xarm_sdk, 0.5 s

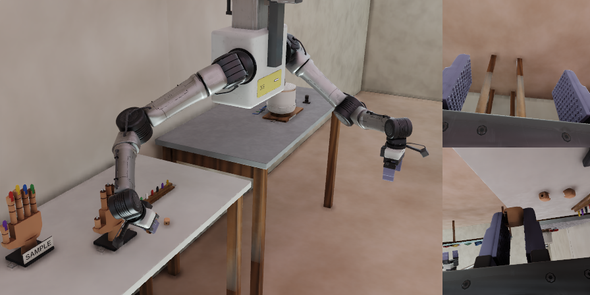R 9 -658 873, -2 65 -76, -100 -2 0, 19. L 576 52 916, 0 0 -100, 0 -100 0, 94. Camera 925 -1751 1719, -48 79 -38, 86 52 0
right.set_servo_cartesian([8.8, -657.9, 873.5, 179.8, 40.9, -88.8])
right.set_gripper_position(170)
left.set_servo_cartesian([576.2, 52.3, 915.5, 179.9, 0.0, 0.0])
left.set_gripper_position(850)

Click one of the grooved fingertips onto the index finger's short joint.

right.set_servo_cartesian([-20.4, -668.4, 955.2, 179.8, 7.7, -88.1])
right.set_gripper_position(0)
left.set_servo_cartesian([575.8, 53.0, 914.9, 180.0, 0.0, 0.0])
